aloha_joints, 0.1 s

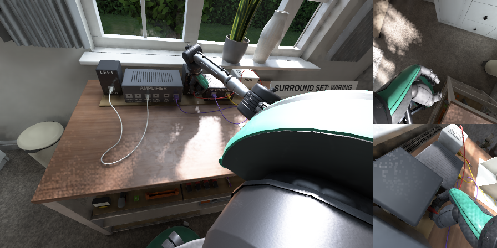R joints 51 58 -30 66 39 -98 116, 518 -587 57, 24 15 -96, -51 -82 -26, 6, tips 17 37 123, 22 60 125, 7 56 124, -10 42 57, -22 41 51. L joints 58 73 -31 114 -94 106 -32, 466 314 220, 32 -58 -75, 26 -70 66, 22, tips 15 -28 125, 24 -65 126, 6 -65 126, -10 -40 66, -21 -39 59. Torso joints 209. Base. Head -46 40. Camera 130 -61 498, 42 -55 -72, -71 -70 12
[1.004, 1.272, -0.535, 1.989, -1.649, 1.843, -0.561, 0.23, 0.015, -0.028, 0.125, 0.024, -0.065, 0.126, 0.006, -0.065, 0.126, -0.010, -0.040, 0.066, -0.021, -0.039, 0.059, 0.896, 1.013, -0.518, 1.151, 0.684, -1.718, 2.028, 0.06, 0.017, 0.037, 0.123, 0.022, 0.060, 0.125, 0.007, 0.056, 0.124, -0.010, 0.042, 0.057, -0.022, 0.041, 0.051, 0.209, 0.000, 0.000, 0.000, -0.801, 0.700]

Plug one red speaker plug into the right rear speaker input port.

[1.007, 1.268, -0.537, 1.987, -1.652, 1.846, -0.560, 0.24, 0.015, -0.027, 0.125, 0.024, -0.066, 0.126, 0.006, -0.065, 0.126, -0.010, -0.040, 0.066, -0.022, -0.040, 0.059, 0.917, 1.000, -0.525, 1.119, 0.672, -1.709, 2.013, 0.00, 0.020, 0.073, 0.104, 0.020, 0.039, 0.117, 0.005, 0.040, 0.115, -0.010, 0.042, 0.056, -0.022, 0.042, 0.051, 0.209, 0.000, 0.000, 0.000, -0.801, 0.700]
